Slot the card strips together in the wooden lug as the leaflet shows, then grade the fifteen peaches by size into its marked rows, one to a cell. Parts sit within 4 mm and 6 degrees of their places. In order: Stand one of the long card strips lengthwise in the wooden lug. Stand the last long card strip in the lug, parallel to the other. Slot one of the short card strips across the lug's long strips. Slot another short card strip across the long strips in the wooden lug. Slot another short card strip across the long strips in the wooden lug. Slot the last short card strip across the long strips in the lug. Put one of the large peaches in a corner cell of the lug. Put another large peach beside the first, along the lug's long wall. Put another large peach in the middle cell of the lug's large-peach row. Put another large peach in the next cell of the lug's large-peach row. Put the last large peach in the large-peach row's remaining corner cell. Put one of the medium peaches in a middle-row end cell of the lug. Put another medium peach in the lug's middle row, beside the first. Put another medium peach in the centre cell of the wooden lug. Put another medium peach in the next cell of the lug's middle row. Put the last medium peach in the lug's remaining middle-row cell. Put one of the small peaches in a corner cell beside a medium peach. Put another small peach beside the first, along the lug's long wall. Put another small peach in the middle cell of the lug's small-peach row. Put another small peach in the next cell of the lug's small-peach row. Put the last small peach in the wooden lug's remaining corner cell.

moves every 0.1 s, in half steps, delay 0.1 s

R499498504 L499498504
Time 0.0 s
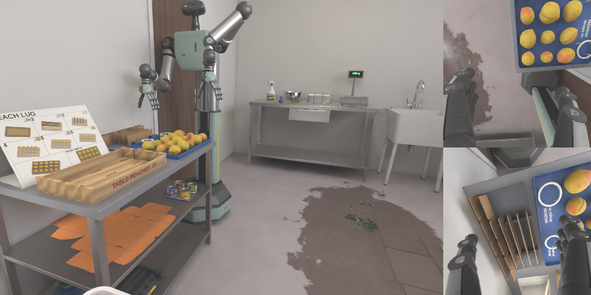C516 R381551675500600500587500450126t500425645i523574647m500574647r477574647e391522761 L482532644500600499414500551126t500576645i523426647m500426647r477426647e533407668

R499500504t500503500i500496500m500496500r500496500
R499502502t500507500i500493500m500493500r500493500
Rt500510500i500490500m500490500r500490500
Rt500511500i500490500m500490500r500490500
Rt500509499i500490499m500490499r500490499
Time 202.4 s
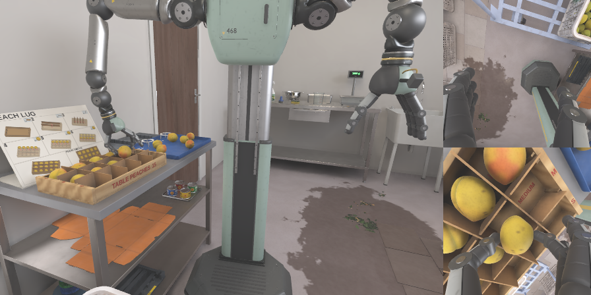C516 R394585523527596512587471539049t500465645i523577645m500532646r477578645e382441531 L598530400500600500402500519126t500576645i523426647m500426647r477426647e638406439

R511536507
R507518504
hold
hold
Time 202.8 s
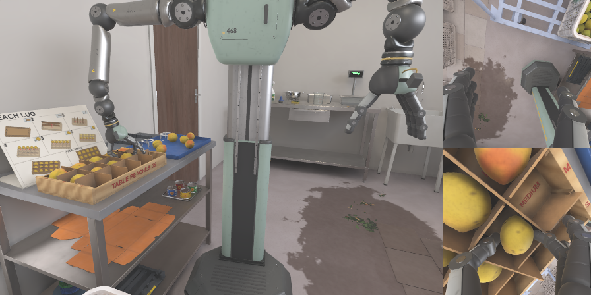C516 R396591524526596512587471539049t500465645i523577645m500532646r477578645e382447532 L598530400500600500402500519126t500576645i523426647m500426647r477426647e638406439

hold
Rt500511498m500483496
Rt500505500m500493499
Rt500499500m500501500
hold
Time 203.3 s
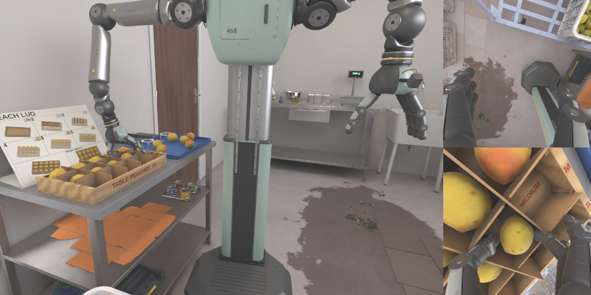C516 R396591524526596512587471539051t500464645i523577645m500533647r477578645e382446532 L598530400500600500402500519126t500576645i523426647m500426647r477426647e638406439

Rt500499500m500501500
hold
Rt500499500i500502499m500502500r500502499
hold
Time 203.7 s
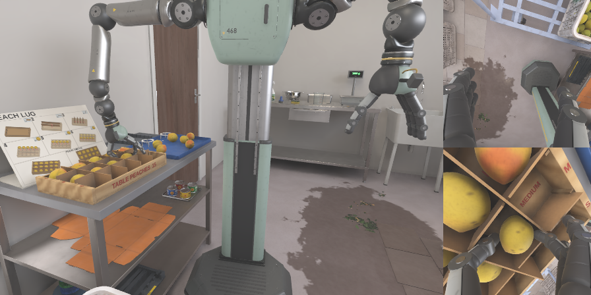C516 R396591524526596512587471539054t500463645i523578645m500534647r477578645e382446532 L598530400500600500402500519126t500576645i523426647m500426647r477426647e638406439

hold
R502496501t500497499m500504500
R500494500
R500492500t500497499m500505500
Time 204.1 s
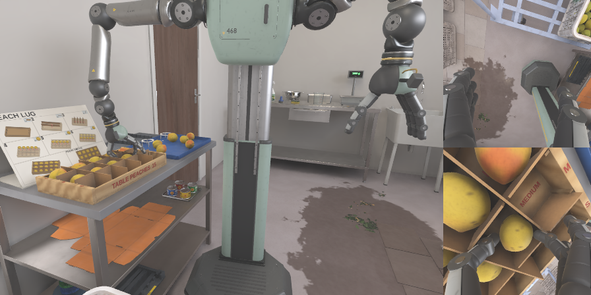C516 R396590524526596512587471539055t500462645i523579644m500535647r477579644e382446532 L598530400500600500402500519126t500576645i523426647m500426647r477426647e638406439

R500494500
Rt500497500m500504500
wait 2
R498480499
R494460498t500496500i500502499m500505500r500502499
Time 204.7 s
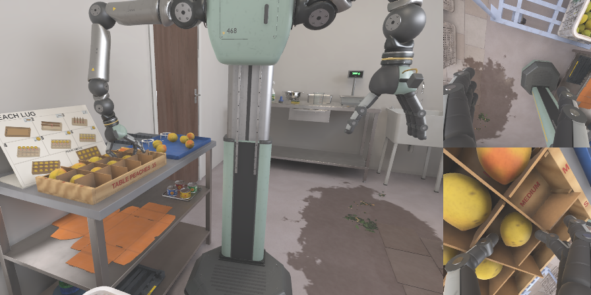C516 R395589524526596512587471539059t500460644i523579644m500537646r477579644e382444531 L598530400500600500402500519126t500576645i523426647m500426647r477426647e638406439

R497444503t500496500i500512494m500506500r500511494
R503440513500496500500t500498500i500516491m500503500r500514492
R509458536500490500500m500501500r500517489
R517482560500484500500i500512491r500514491
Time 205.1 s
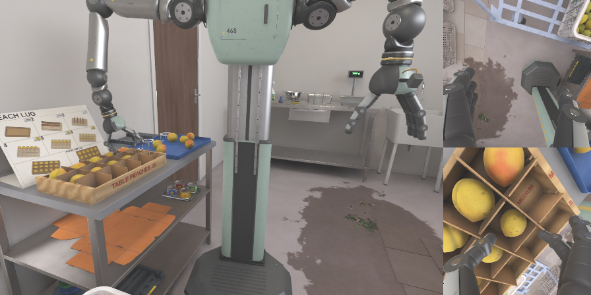C516 R394579525526596512587471540068t500457644i523588639m500542646r477587640e382434529 L598530400500600500402500519126t500576645i523426647m500426647r477426647e638406439

R523494585498476499500i500509493r500510493
R525498602498470499500
R527498609498468499500i500504497r500502498
R528498607498468501500
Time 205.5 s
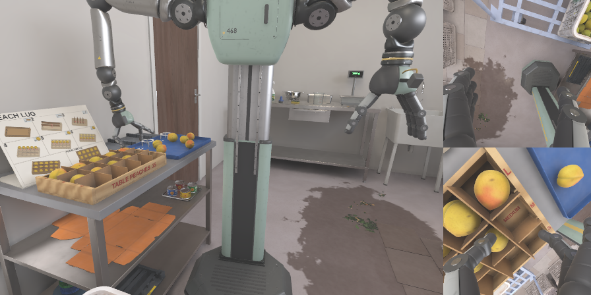C516 R399577545523596517577472557068t500457644i523601630m500542646r477602630e382431528 L598530400500600500402500519126t500576645i523426647m500426647r477426647e638406439

R530498607499470502500
R530498607499470502500
R529500609500468500500
R527500609500468500500r500503498
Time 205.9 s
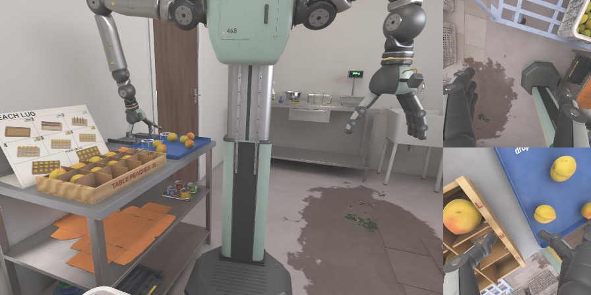C516 R406577568518596521561473574068t500457644i523603629m500542646r477599632e382436531 L598530400500600500402500519126t500576645i523426647m500426647r477426647e638406439

R529498611498468501500
R529498609498470501500r500504496
R528498607499470502500r500502498
R530500607499468502500
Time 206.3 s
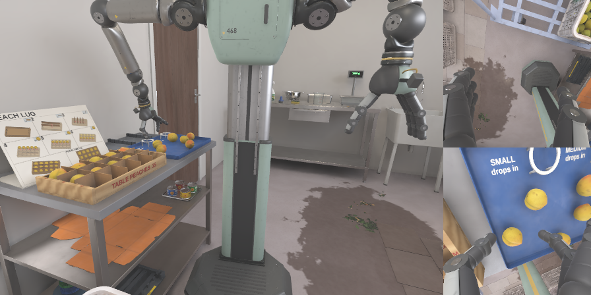C516 R412577592512596523542474587068t500457644i523602629m500542646r477602630e383446538 L598530400500600500402500519126t500576645i523426647m500426647r477426647e638406439

R531500610499468502500
R528498607498470501500
R529498609498470499500
R529500609500468500500
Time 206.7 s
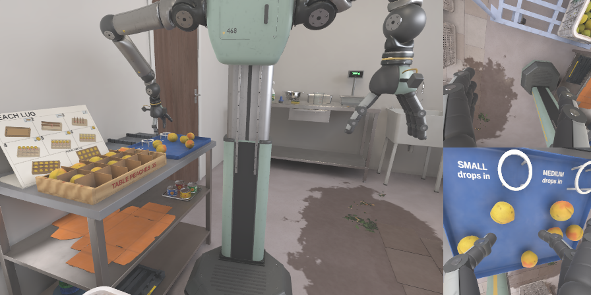C516 R417577613507597525523475594068t500457644i523602629m500542646r477602629e386455546 L598530400500600500402500519126t500576645i523426647m500426647r477426647e638406439

R530500607499468502500
R530500607499470502500
R526504592499474502500
R519510569499480502500
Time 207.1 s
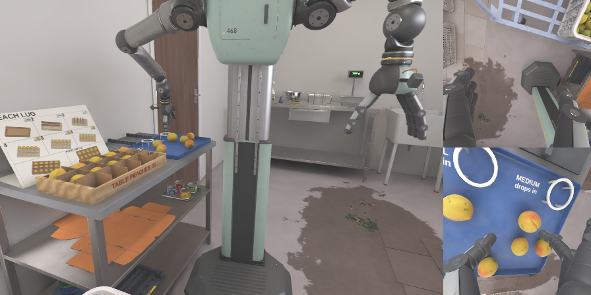C516 R424577639500597525497475597068t500457644i523602629m500542646r477602629e399469565 L598530400500600500402500519126t500576645i523426647m500426647r477426647e638406439

R512522542499488502500
R506532518
R501522504500498500500
hold
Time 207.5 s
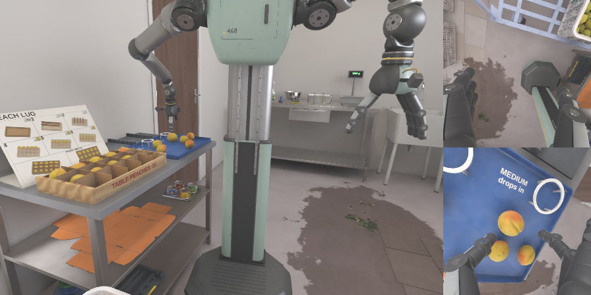C516 R426583647497597524490476597068t500457644i523602629m500542646r477602629e405473570 L598530400500600499402500519126t500576645i523426647m500426647r477426647e638406439

hold
hold
R502512499
R503526497
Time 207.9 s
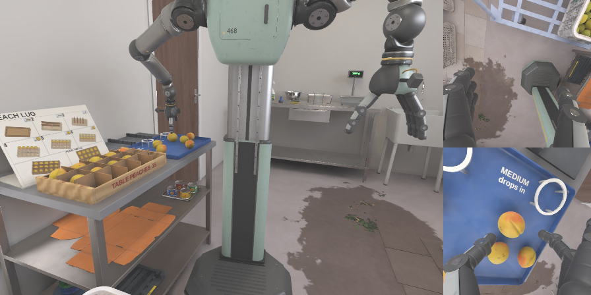C516 R426583647498597524490476597068t500457644i523602629m500542646r477602629e405473570 L598530400500600500402500519126t500576645i523426647m500426647r477426647e638406439

R501538496
R500546500t500502500m500498500
R501542504t500505500m500495500
R502530509t500509500m500491500
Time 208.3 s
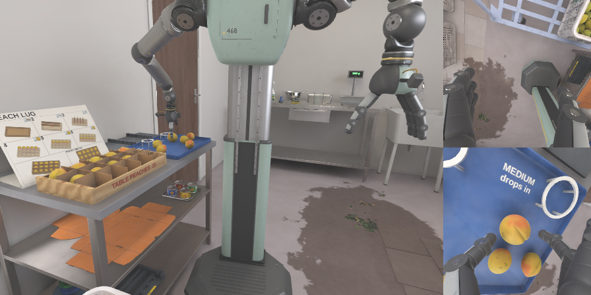C516 R426592647497597524490476597067t500457644i523602629m500542646r477602629e409478572 L598530400500600500402500519126t500576645i523426647m500426647r477426647e638406439

R501516504t500511500m500489500
Rt500501500m500493500
R498500499t500503500i500499501m500494499r500499501
Rt500507499i500495504m500487497r500494505
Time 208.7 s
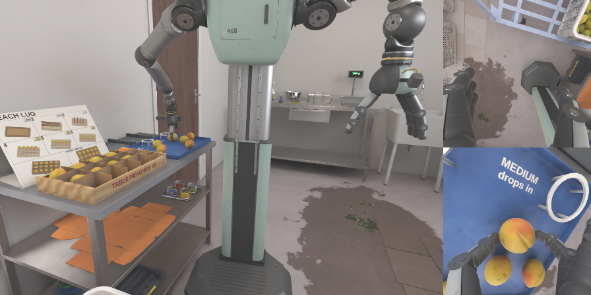C516 R426595647498597524490476597055t500462645i523602629m500535647r477602629e410480573 L598530400500600499402500519126t500576645i523426647m500426647r477426647e638406439

R500502500t500513498i500494505m500481496
Rt500513498i500494505r500494505
Rt500515498i500494505m500480496r500494505
R500498500i500494505r500493505
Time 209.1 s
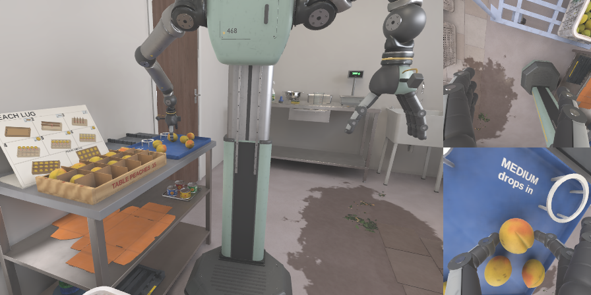C516 R426595647497597524490476596051t500464645i523597634m500533646r477597634e410480573 L598530400500600499402500519126t500576645i523426647m500426647r477426647e638406439

R500484500i500493505r500493505
R500466500r500493504
R502440501502502501500t500513497r500493504
R500422494i500496502r500494504
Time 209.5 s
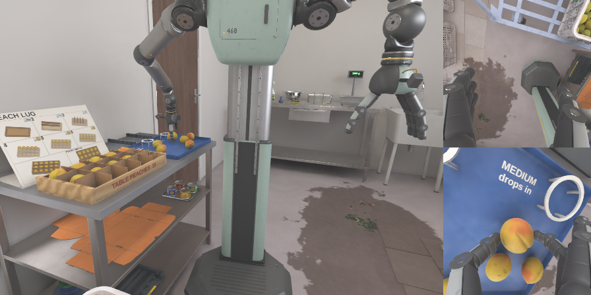C516 R426590647497597524490476597049t500466645i523589640m500532646r477588640e407476571 L598530400500600499402500519126t500576645i523426647m500426647r477426647e638406439

R495418478500508500500i500496502r500494503
R492426459500514500500i500496502
R488448437500522500500i500495502r500498501
R481472416500530500500i500495502m500480495r500497501
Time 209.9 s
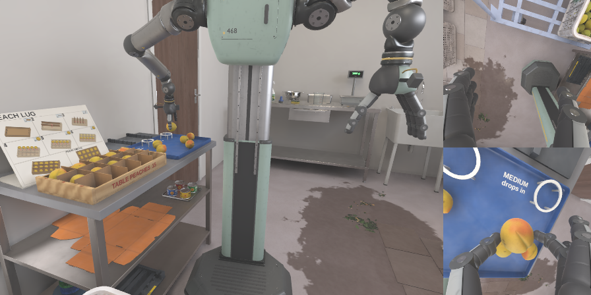C516 R424573641499597526498474597049t500466645i523585642m500533646r477581644e396465562 L598530400500600499402500519126t500576645i523426647m500426647r477426647e638406439

R476490403501534498500i500495502r500497501
R477496401501534498500i500496502
R478500401501534498500
R477500399500536500500
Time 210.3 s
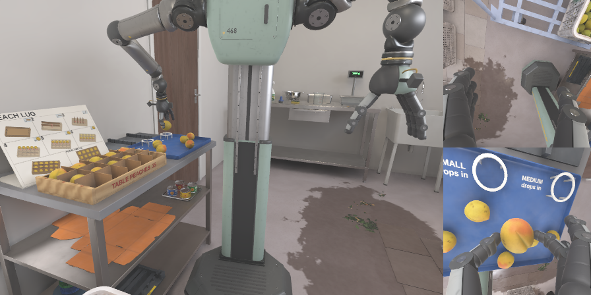C516 R419571619506597525522474594049t500466645i523579644m500533646r477578645e386454547 L598530400500600500402501519126t500576645i523426647m500426647r477426647e638406439

R478500403501536498500
R477500401501536498500
R476500403500534500500
R477500401500534500500
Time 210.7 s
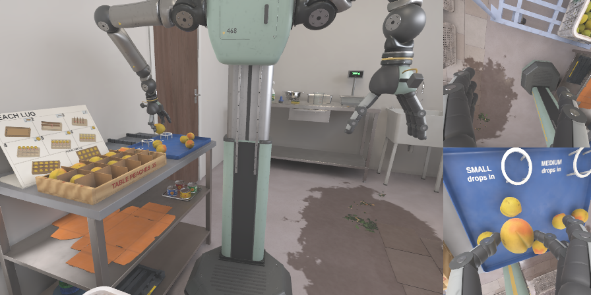C516 R414571597513596523546473584049t500466645i523578645m500532646r477578645e382442535 L598530400500600500402500519126t500576645i523426647m500426647r477426647e638406439

R478500403501534498500
R478500403501534498500
R478500403500534500500
R478498403500536500500
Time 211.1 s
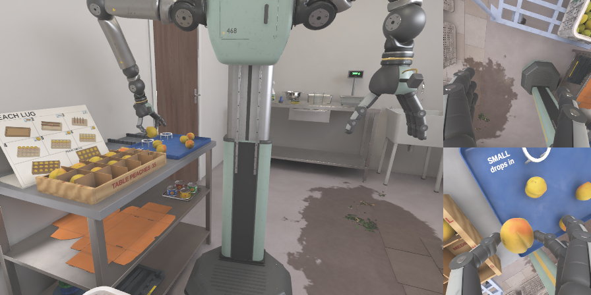C516 R408571575519596520567472569049t500466645i523578645m500532646r477578645e382433528 L598530400500600500402500519126t500576645i523426647m500426647r477426647e638406439

R478498403501536498500
R478500403501534498500
R479506414500530500500
R484516428500526500500
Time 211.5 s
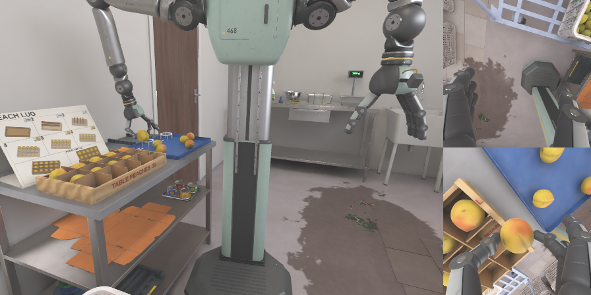C516 R403572553524596515582471549049t500466645i523578645m500532646r477578645e382427525 L598530400500600500402500519126t500576645i523426647m500426647r477426647e638406439

R488538451500518500500
R495560474500510500500
R502566492
R508560502
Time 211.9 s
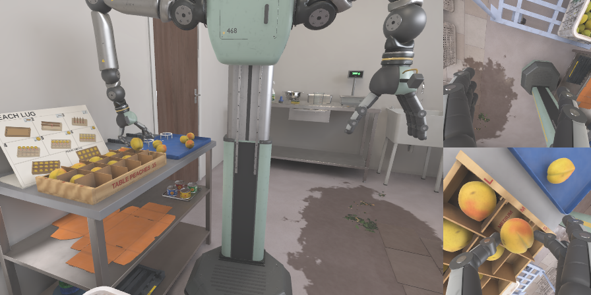C516 R401582543527596512587471539049t500466645i523578645m500532646r477578645e382437530 L598530400500600500402500519126t500576645i523426647m500426647r477426647e638406439

R511548505
R509532504
R505514503
hold
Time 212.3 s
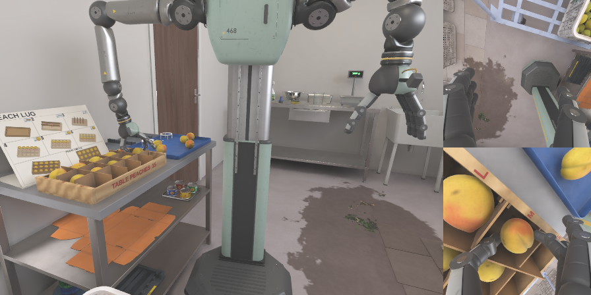C516 R403591544526596512588471539049t500466645i523578645m500532646r477578645e382445533 L598530400500600500402500519126t500576645i523426647m500426647r477426647e638406439

hold
hold
R499500502500500500500
hold
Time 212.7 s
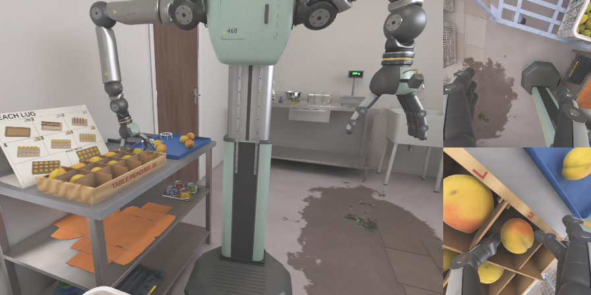C516 R403591544525596512588472539049t500466645i523578645m500532646r477578645e382445533 L598530400500600500402500519126t500576645i523426647m500426647r477426647e638406439

hold
hold
R501498502500500500500
hold
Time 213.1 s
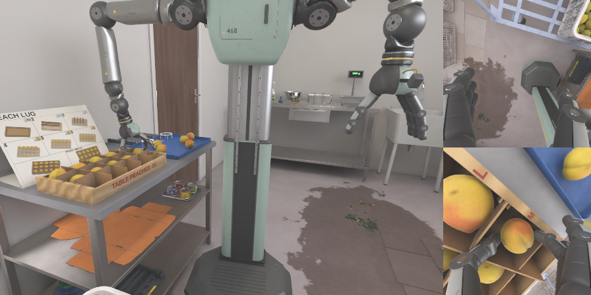C516 R403591544524596512588473539049t500466645i523578645m500532646r477578645e382445533 L598530400500600500402500519126t500576645i523426647m500426647r477426647e638406439

hold
hold
Rt500511498m500481496r500499500
Rt500505499m500491498
Rt500499500m500500501r500501500
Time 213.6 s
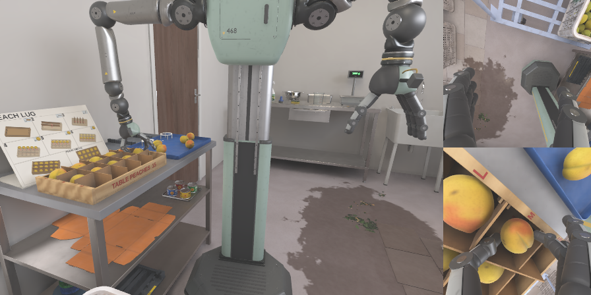C516 R403591544524596512588473540049t500466645i523578645m500533646r477577645e382445533 L598530400500600500402500519126t500576645i523426647m500426647r477426647e638406439

Rm500501500r500501500
R500500500
Rt500499500m500501500
Rm500501500
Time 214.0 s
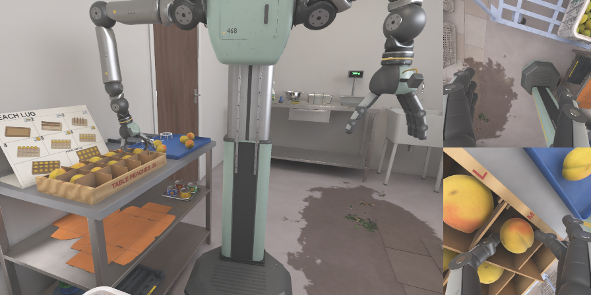C516 R403591544524596512588473540053t500464645i523578645m500535647r477579645e382445533 L598530400500600500402500519126t500576645i523426647m500426647r477426647e638406439

R498490499501502498500
R495474497501502496500
R494454498501502496500t500496499m500503499
R499436502t500497500i500507497m500503500r500507497
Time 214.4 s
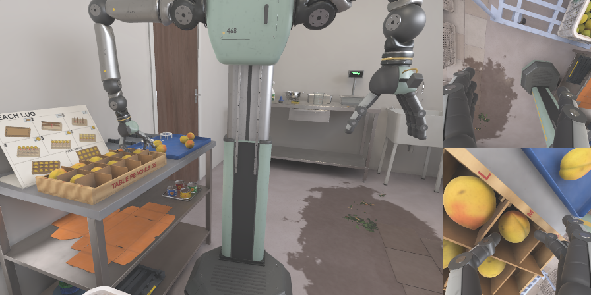C516 R401585543526596512588471538055t500463645i523578645m500536647r477578645e382439530 L598530400500600500402500519126t500576645i523426647m500426647r477426647e638406439

R506442510500508500500t500497500i500514492r500514492
R510464515500516500500i500517490r500518489
R514482526499524502500i500516489r500515489
R515494537499530502500i500512491r500511492
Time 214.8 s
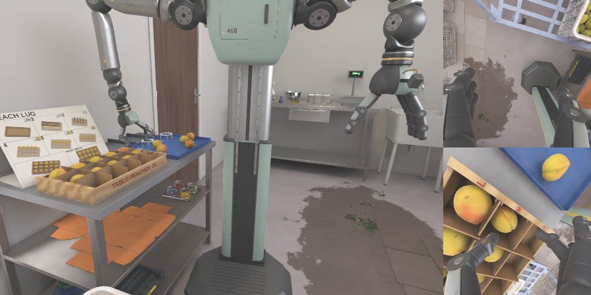C516 R403577546526596510592472528060t500461645i523594636m500538647r477595635e382431527 L598530400500600500402500519126t500576645i523426647m500426647r477426647e638406439

R518500540499534502500r500507495
R520500542499536502500i500504496r500504497
R520498541499536504500i500503498
R520498541499536504500r500501499
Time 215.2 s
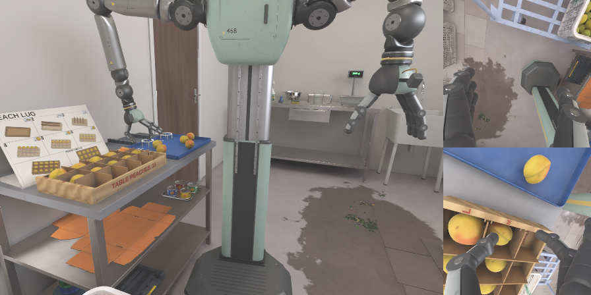C516 R407577555526596503596474502060t500460645i523601630m500538647r477602630e382434530 L598530400500600500402500519126t500576645i523426647m500426647r477426647e638406439

R520500541499536504500
R520500541501538504500
R520500541501536502500
R520498541499536502500
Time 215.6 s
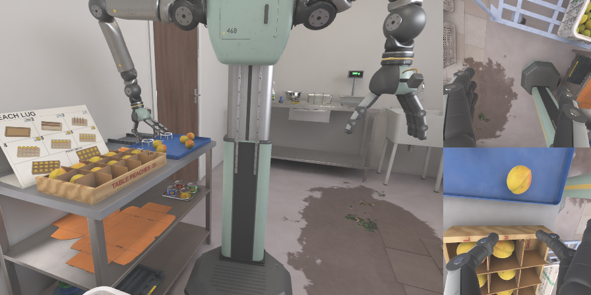C516 R411577563524597496594476475060t500460645i523603629m500538647r477601631e382439533 L598530400500600500402500519126t500576645i523426647m500426647r477426647e638406439

R520498541499536504500r500502498
R520500542499536504500
R520500541499536504500
R521500539499536504500
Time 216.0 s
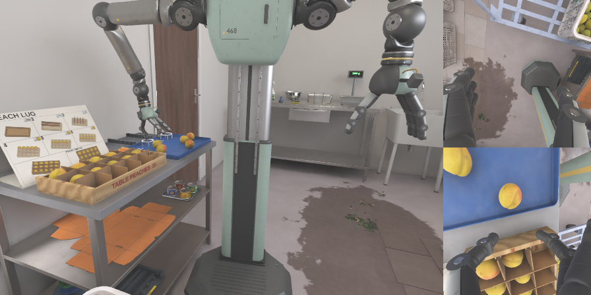C516 R415577571520597491585478453060t500460645i523603629m500538647r477601631e383444537 L598530400500600500402500519126t500576645i523426647m500426647r477426647e638406439

R520500541501536504500
R520498541501536502500
R518506534499530502500
R515516529499524502500
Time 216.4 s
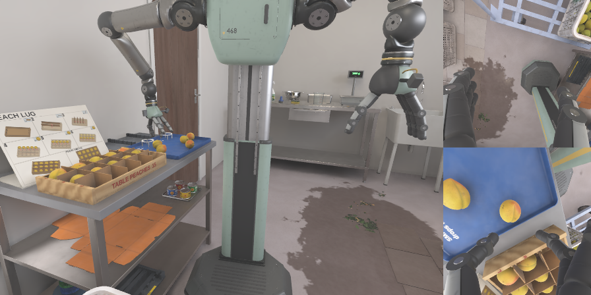C516 R419577579515598487569480431060t500460645i523603629m500538647r477601631e385451542 L598530400500600500402500519126t500576645i523426647m500426647r477426647e638406439

R510526517499516502500
R504532509499508502500
R501528504
R501512502
